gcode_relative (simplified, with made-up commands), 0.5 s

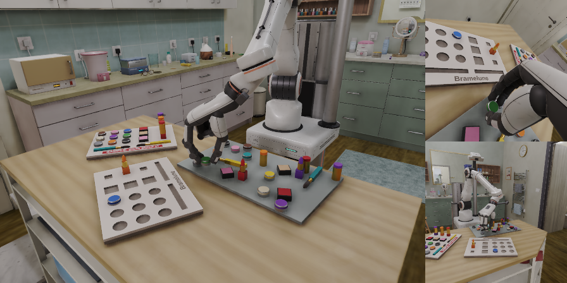R 593 36 57, -1 -1 -100, 41 -91 0, 22, tips 22 46 176, 34 89 178, 9 89 177, -14 58 82, -31 58 74. Base. Camera 1120 524 421, -69 -60 -40, -65 76 -3

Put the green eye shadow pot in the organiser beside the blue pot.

G91 G1 X104.0 Y-24.6 Z-0.1 A0.1 B-0.2 C-6.1 S6.6
M100 (ring) -0.9 1.7 -0.3
M100 (little) -0.5 0.9 -0.6
